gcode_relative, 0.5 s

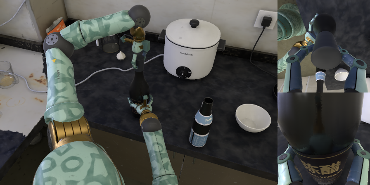R 343 363 87, 22 96 -17, 97 -23 0, 69, tips 0 -43 97, 0 38 97. L 341 362 253, 0 0 -100, 86 51 0, 26, tips 0 21 95, 0 -16 96. Camera 64 -225 763, 30 64 -71, 90 -43 -1

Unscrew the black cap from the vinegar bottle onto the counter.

T1 G91 G1 X-0.4 Y-0.1 Z0.2 A0.0 B0.0 C0.0 S53.4
T2 G91 G1 X4.1 Y-0.4 Z0.3 A-0.2 B0.2 C54.0 S0.0
T2 M100 (thumb) 0.0 1.9 6.1
T2 M100 (index) 0.0 0.7 13.2
